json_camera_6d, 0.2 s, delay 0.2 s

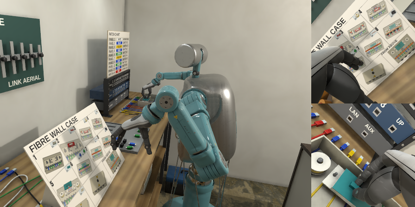R -82 -53 1887, -10 95 30, -98 -14 12, 5, tips 15 35 124, 21 54 125, 4 55 125. L -79 151 745, -8 95 30, 97 14 -18, 96, tips 15 12 123, 21 -106 124, 4 -106 125. Base. Camera 574, 8 -95 -30
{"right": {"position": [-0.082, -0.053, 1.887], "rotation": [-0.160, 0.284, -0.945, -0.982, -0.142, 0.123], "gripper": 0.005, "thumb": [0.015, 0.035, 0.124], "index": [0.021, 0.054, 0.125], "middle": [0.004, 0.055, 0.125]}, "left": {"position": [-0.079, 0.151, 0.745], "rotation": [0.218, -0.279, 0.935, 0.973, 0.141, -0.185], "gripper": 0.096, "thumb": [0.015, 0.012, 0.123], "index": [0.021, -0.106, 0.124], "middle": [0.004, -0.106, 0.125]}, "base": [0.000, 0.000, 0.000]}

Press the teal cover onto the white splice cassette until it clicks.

{"right": {"position": [-0.082, -0.056, 1.887], "rotation": [-0.159, 0.286, -0.945, -0.982, -0.147, 0.121], "gripper": 0.000, "thumb": [0.017, 0.051, 0.119], "index": [0.020, 0.043, 0.121], "middle": [0.004, 0.050, 0.123]}, "left": {"position": [-0.079, 0.151, 0.745], "rotation": [0.219, -0.279, 0.935, 0.972, 0.142, -0.185], "gripper": 0.096, "thumb": [0.015, 0.012, 0.123], "index": [0.021, -0.106, 0.124], "middle": [0.004, -0.106, 0.125]}, "base": [0.000, 0.000, 0.000]}
